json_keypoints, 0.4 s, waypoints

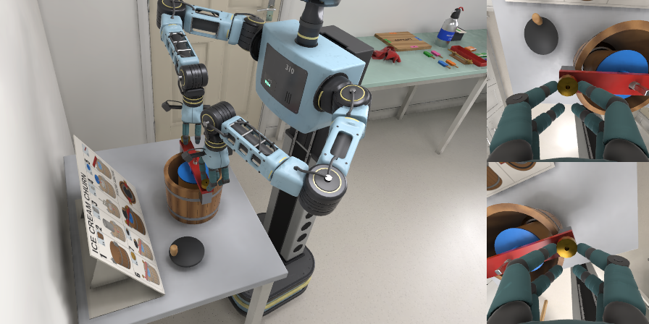R 363 -96 210, 0 0 -100, -47 -88 0, 25, tips 19 -22 131, 19 20 130, -19 15 130, -19 -16 130. L 398 107 209, 0 0 -100, -13 -99 0, 25, tips 19 20 131, 19 -21 131, -19 -12 128, -19 13 129. Base. Camera 797 737 952, -47 -59 -66, -84 53 12
{"right": {"points": [363.5, -95.4, 329.9, 373.7, -75.6, 209.8, 352.4, -115.5, 209.9], "thumb": [18.5, -21.7, 130.7], "index": [18.6, 19.7, 130.5], "middle": [-18.6, 14.9, 129.7], "ring": [-18.6, -16.0, 129.8]}, "left": {"points": [397.9, 107.6, 329.4, 394.7, 85.2, 209.4, 400.6, 129.6, 209.4], "thumb": [19.1, 20.2, 130.5], "index": [18.6, -20.8, 131.0], "middle": [-18.6, -12.2, 128.1], "ring": [-18.6, 13.2, 128.6]}, "base": [0.0, 0.0, 0.000]}

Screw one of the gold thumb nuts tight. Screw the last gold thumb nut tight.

{"right": {"points": [374.6, -87.0, 330.2, 388.0, -82.8, 210.1, 359.8, -90.8, 210.2], "thumb": [18.4, -9.9, 127.4], "index": [18.6, 4.3, 125.5], "middle": [-18.6, 2.5, 124.8], "ring": [-18.6, -4.1, 125.1]}, "left": {"points": [405.5, 119.7, 329.9, 393.3, 111.0, 209.9, 416.7, 128.5, 209.8], "thumb": [18.6, 9.1, 127.0], "index": [18.6, -3.9, 125.3], "middle": [-18.6, -4.0, 125.3], "ring": [-18.6, 4.9, 125.4]}, "base": [0.1, 0.0, 0.000]}
